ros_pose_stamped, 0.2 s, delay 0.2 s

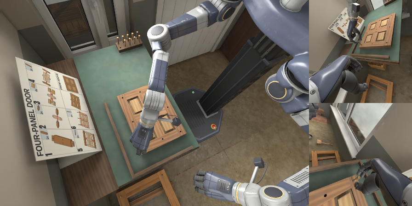R 595 164 97, 0 8 -100, 74 67 5, 21, tips 15 29 125, 24 65 125, 6 65 125, -10 40 66, -21 39 59. L 434 385 143, 0 0 -100, -71 70 0, 45, tips 14 -17 125, 21 -78 126, 4 -77 126, -13 -78 122, -28 -80 109. Base. Camera 657 256 825, -23 -32 -92, -90 42 8
right_pose: {position: {x: 0.5945, y: 0.1639, z: 0.0967}, orientation: {x: -0.404, y: -0.914, z: -0.034, w: 0.016}}
right_gripper: {position: 0.0212}
right_thumb: {thumb_x: 0.0154, thumb_y: 0.0288, thumb_z: 0.1247}
right_index: {index_x: 0.0237, index_y: 0.0649, index_z: 0.1253}
right_middle: {middle_x: 0.0065, middle_y: 0.0650, middle_z: 0.1251}
right_ring: {ring_x: -0.0098, ring_y: 0.0401, ring_z: 0.0657}
right_little: {little_x: -0.0212, little_y: 0.0388, little_z: 0.0590}
left_pose: {position: {x: 0.4342, y: 0.3847, z: 0.1425}, orientation: {x: -0.387, y: 0.922, z: 0.000, w: 0.001}}
left_gripper: {position: 0.0454}
left_thumb: {thumb_x: 0.0144, thumb_y: -0.0168, thumb_z: 0.1248}
left_index: {index_x: 0.0211, index_y: -0.0776, index_z: 0.1258}
left_middle: {middle_x: 0.0036, middle_y: -0.0770, middle_z: 0.1258}
left_ring: {ring_x: -0.0128, ring_y: -0.0783, ring_z: 0.1220}
left_little: {little_x: -0.0277, little_y: -0.0796, little_z: 0.1092}
base: {forward: 0.0000, left: 0.0000, turn_left: 0.000}

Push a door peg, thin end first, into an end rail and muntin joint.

right_pose: {position: {x: 0.5876, y: 0.1167, z: 0.1246}, orientation: {x: -0.393, y: -0.919, z: -0.031, w: 0.013}}
right_gripper: {position: 0.0214}
right_thumb: {thumb_x: 0.0155, thumb_y: 0.0282, thumb_z: 0.1239}
right_index: {index_x: 0.0235, index_y: 0.0653, index_z: 0.1257}
right_middle: {middle_x: 0.0064, middle_y: 0.0655, middle_z: 0.1250}
right_ring: {ring_x: -0.0098, ring_y: 0.0403, ring_z: 0.0653}
right_little: {little_x: -0.0211, little_y: 0.0393, little_z: 0.0594}
left_pose: {position: {x: 0.4342, y: 0.3850, z: 0.1425}, orientation: {x: -0.387, y: 0.922, z: 0.001, w: 0.001}}
left_gripper: {position: 0.0449}
left_thumb: {thumb_x: 0.0144, thumb_y: -0.0169, thumb_z: 0.1248}
left_index: {index_x: 0.0211, index_y: -0.0775, index_z: 0.1256}
left_ring: {ring_x: -0.0128, ring_y: -0.0790, ring_z: 0.1219}
left_little: {little_x: -0.0277, little_y: -0.0793, little_z: 0.1091}
base: {forward: 0.0001, left: 0.0000, turn_left: 0.000}
